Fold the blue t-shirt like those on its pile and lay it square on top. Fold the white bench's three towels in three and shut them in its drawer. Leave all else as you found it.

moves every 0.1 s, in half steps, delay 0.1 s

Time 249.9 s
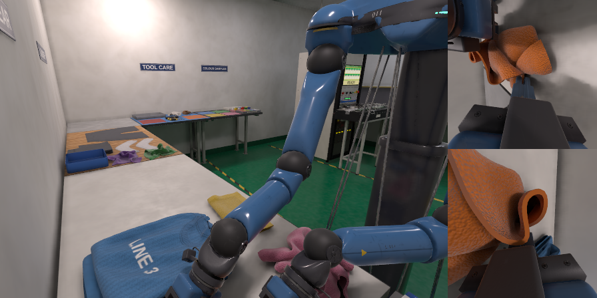C517 R473618325447574459441433455006e553561410 L514619325436567462557574534004e631575358

R506506504 L503504503
hold
L501502502
hold
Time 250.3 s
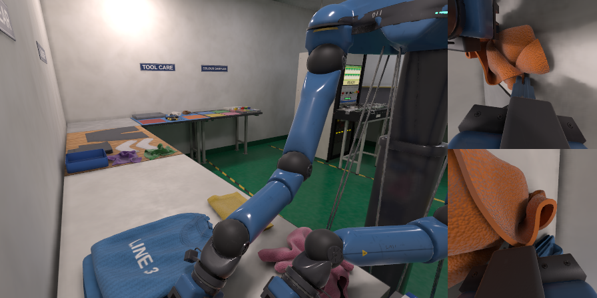C517 R474619325447574459441433455006e554561411 L515619325436567462557574534004e632575358

hold
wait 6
R501498502 L502498499
R503484503 L504484498501500497500
R507470506 L506470498500498496500
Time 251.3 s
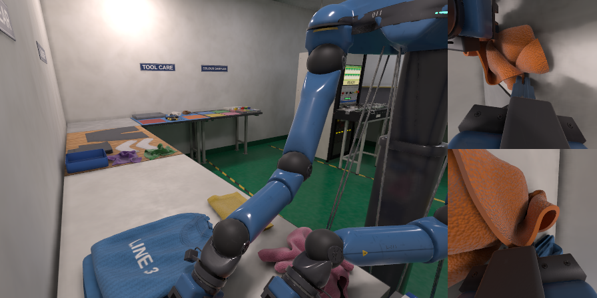C517 R474619326447574459441433455006e554562411 L515619325436567462558574534004e632575358

R509460507502502499500 L506464498503498497500
R508458509 L506462499503498497500
R508458509 L507462495503498497500
R509458511502502499500 L506460493503498497500
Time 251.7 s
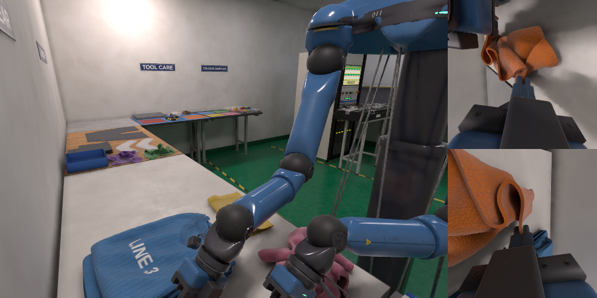C517 R476610328447575460440434455006e556563413 L517611325439570463559572536004e632575358

R512456512501502497490 L507458491502498495495
R513456514501502497500 L507456491502500495500
R512454519503502497500 L507454491504500494500
R513452521503502497500 L508454488504498494500
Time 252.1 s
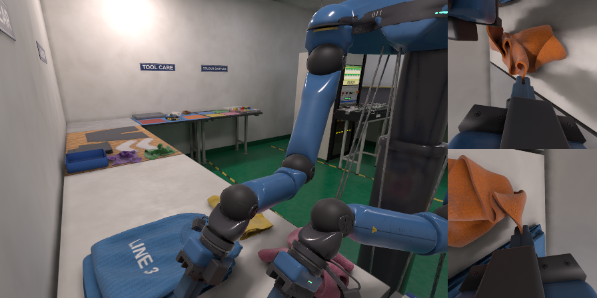C517 R479600331448576462438435455003e558565415 L518602323441573464562569538004e630574357

R512454523503502497500 L509454485502498495500
R513454525503502497500 L511452485502498495500
R514452529503502497500 L512450482504498494500
R515452531503502497500 L511450480504498494500
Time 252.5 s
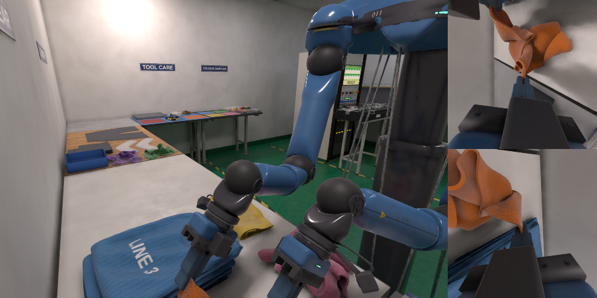C517 R482590336449578464436438455003e559566417 L520591319445576465564565541003e627574356

R516450532503502497500 L513448479504498494500
R517450536503502497500 L515448479504498494500
R518450538502502495500 L514446477504500494500
R516448539502504495500 L514444477504500494500
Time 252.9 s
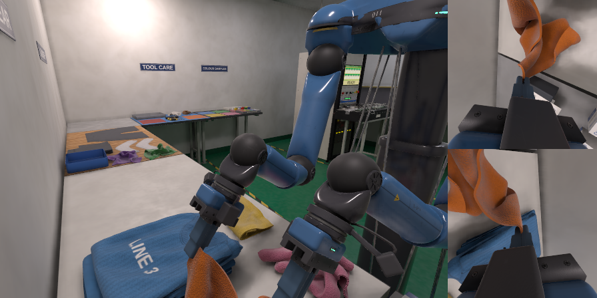C517 R486579344451580466434440454003e560567419 L523579315449579467566561543003e621572353

R518446542 L515442474504498494500
R517450540503502497500 L515446474502498495500
R510470524 L509466485
R503490507
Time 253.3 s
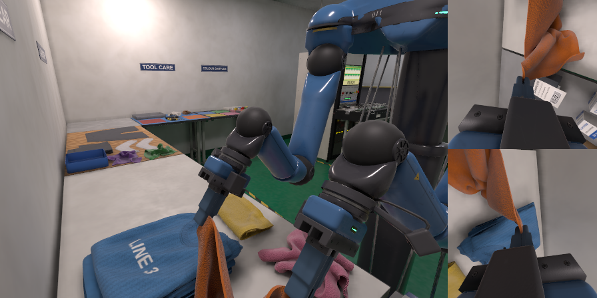C517 R490568352452582468432442455003e560567420 L526567309452581468568558545003e614570349

hold
L500500500502500499500
L500500500
hold
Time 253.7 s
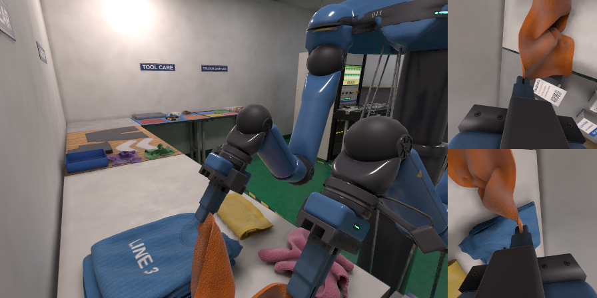C517 R490567353452582468432443455003e560567420 L526567309452582469568557545003e613569348

hold
hold
hold
hold
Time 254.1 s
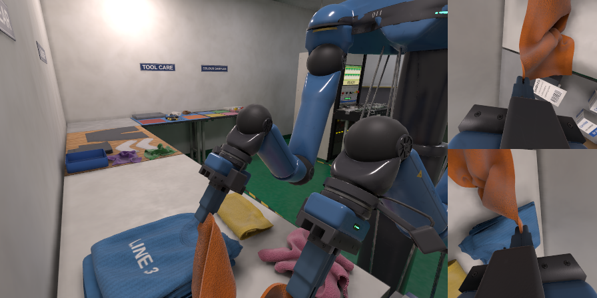C517 R490567352452582468432442455003e560567420 L526567309452582469568557545003e613569348

hold
hold
hold
hold
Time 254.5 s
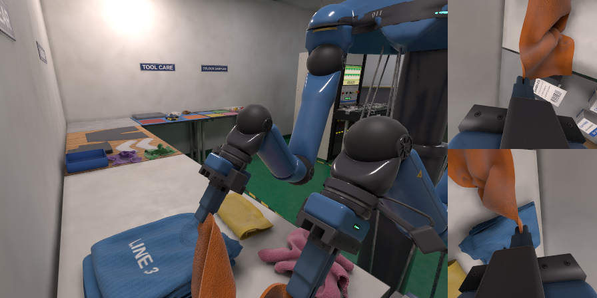C517 R490567352452582468432442455003e560567420 L526567309452582469568557545003e613569348

hold
hold
hold
hold
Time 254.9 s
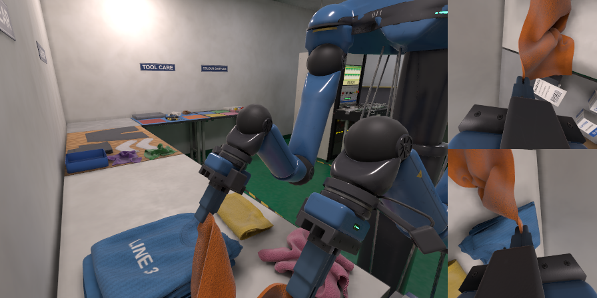C517 R490567352452582468432442455003e560567420 L526567309452582469568557545003e613569348

hold
hold
R500498500
R500494500 L500494500
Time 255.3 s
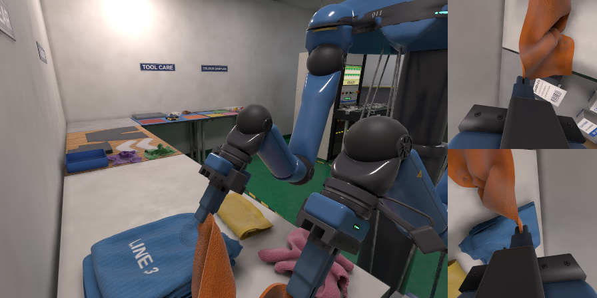C517 R490567352452582468432442455003e560567420 L526567309452582469568557545003e613569348

R500484500e500484500 L500484500e500484500
R500472500e501470502 L500472500e501470502
R503462501e501462502 L503464501e501462502
R503454501e499460498 L503456501e497460499
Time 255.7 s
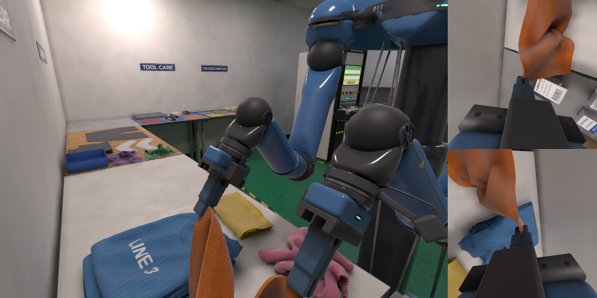C517 R490563352452582468432442455003e559563420 L526562309452582469568557545003e613566348

R500448500e496456495 L501448502e493456499
R500454500e498458496 L500452500e496456500
R500460500e500460500 L500460500e500460500
R501462502e500460500 L500462500e500460500
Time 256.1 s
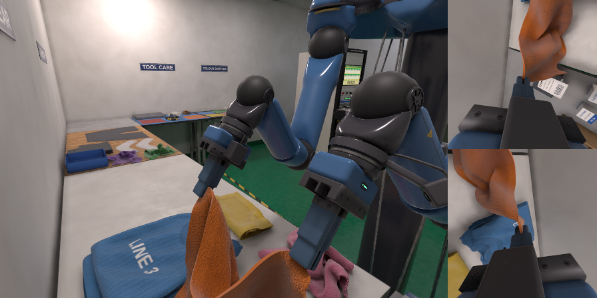C517 R490552352452582468432442455003e559554419 L526552309452582469568557545003e612556348

R501460502e500460500 L500460500e500460500
R503458501e500460500 L500458500e498460501
R502458499e499460498 L503458501e498460501
R500462500e500460500 L503462501e501462502
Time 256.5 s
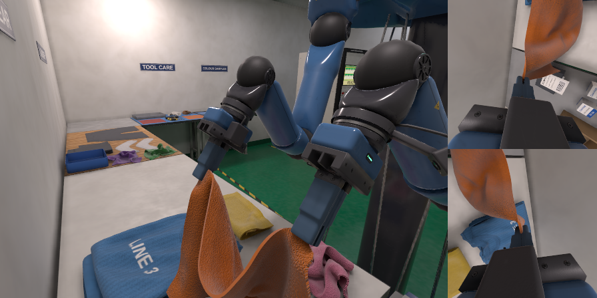C517 R490543352452582468432442455003e559545419 L526543309452582469568557545003e612547348

R500462500e500460500 L500462500e500460500
R500462500e500460500 L500460500e500460500
R500460500e500460500 L500460500e500460500
R501460502e500460500 L500460500e500460500
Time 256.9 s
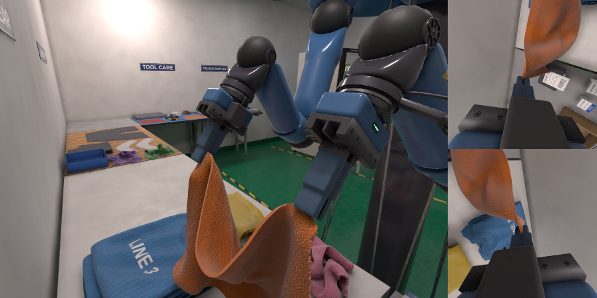C517 R490534352452582468432442455003e559536419 L526534309452582469568557545003e612538348

R501458502e500460500 L500460500e498460501
R500464500e501462502 L501462502e501460502
R500472500e504464505 L501472502e506464504
R502484499e504476505 L500486500e506476504
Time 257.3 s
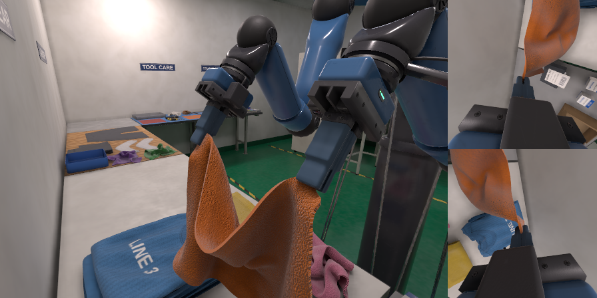C517 R490526352452582468432442455003e559527419 L526525309452582469568558545003e612529348

hold
R500498500 L502498499
hold
hold
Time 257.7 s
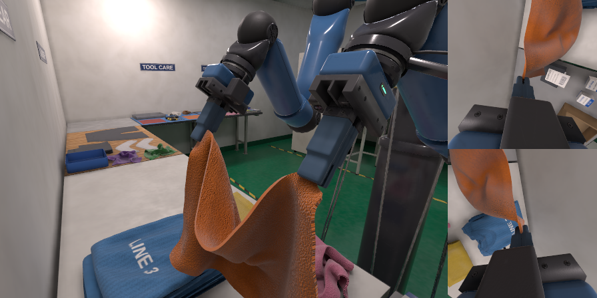C517 R490525352452582468432442455003e560524420 L526525309452582469568557545003e613527348

hold
hold
hold
hold
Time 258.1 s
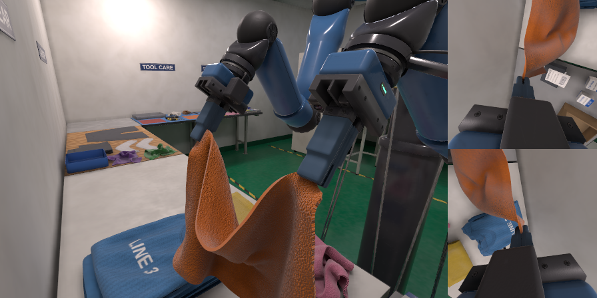C517 R490525352452582468432442455003e560524420 L526525309452582469568557545003e613527348

hold
hold
hold
hold
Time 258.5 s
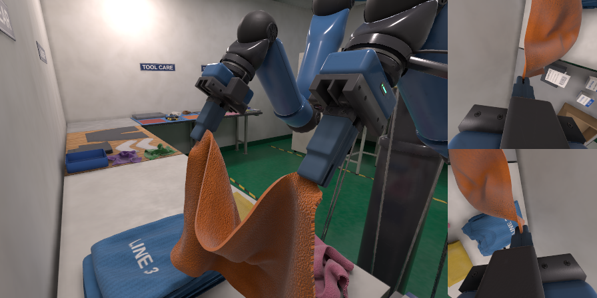C517 R490525352452582468432442455003e560524420 L526525309452582469568557545003e613527348

hold
hold
hold
hold
